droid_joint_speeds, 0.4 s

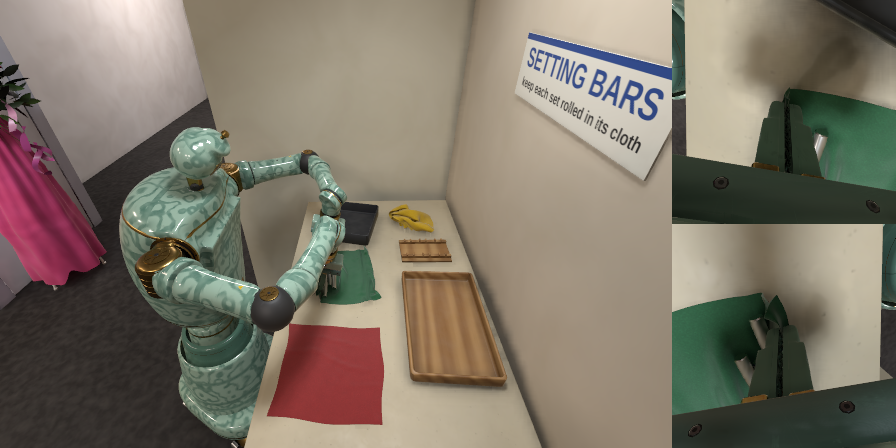R joints 104 27 -91 103 138 -111 24, 449 -83 46, -21 1 -98, -98 2 21, 2. L joints 102 32 -91 105 -116 113 126, 449 114 38, -21 0 -98, 98 -1 -21, 2. Torso joints 226. Base. Camera 577 -816 786, -7 82 -57, 100 5 -5

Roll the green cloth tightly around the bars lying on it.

[0.01, -0.08, -0.03, -0.29, 0.22, -0.12, -0.13, 0.97, 0.02, -0.08, -0.04, -0.29, 0.13, 0.10, -0.25, 0.97, 0.000, 0.000, 0.000, 0.000]
